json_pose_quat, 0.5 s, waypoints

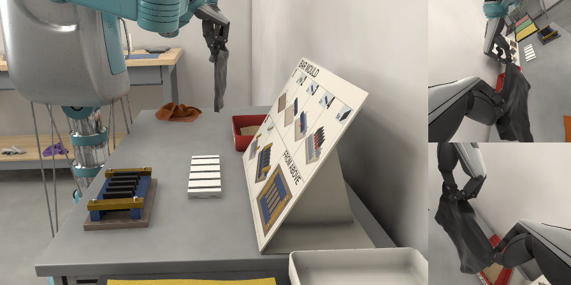R 446 -48 264, 0 0 -100, 98 20 0, 0, tips 14 37 125, 17 50 125, 6 45 62. L 447 118 266, 0 0 -100, -55 84 0, 0, tips 13 -48 120, 22 -47 123, 4 -54 125. Base. Camera 428 -1217 383, 0 94 -34, 100 -1 -3
{"right": {"position": [0.446, -0.048, 0.264], "rotation": [0.001, -0.632, -0.775, 0.001], "gripper": 0.000, "thumb": [0.014, 0.037, 0.125], "index": [0.017, 0.050, 0.125], "middle": [0.006, 0.045, 0.062]}, "left": {"position": [0.447, 0.118, 0.266], "rotation": [0.000, 0.286, -0.958, -0.002], "gripper": 0.000, "thumb": [0.013, -0.048, 0.120], "index": [0.022, -0.047, 0.123], "middle": [0.004, -0.054, 0.125]}, "base": [0.000, 0.000, 0.000]}

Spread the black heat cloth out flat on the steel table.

{"right": {"position": [0.456, -0.132, 0.242], "rotation": [0.001, -0.632, -0.775, 0.002], "thumb": [0.019, 0.071, 0.108], "index": [0.023, 0.018, 0.106]}, "left": {"position": [0.456, 0.037, 0.245], "rotation": [0.002, 0.277, -0.961, 0.000], "thumb": [0.019, -0.067, 0.110], "index": [0.019, -0.034, 0.115], "middle": [0.005, -0.043, 0.120]}}
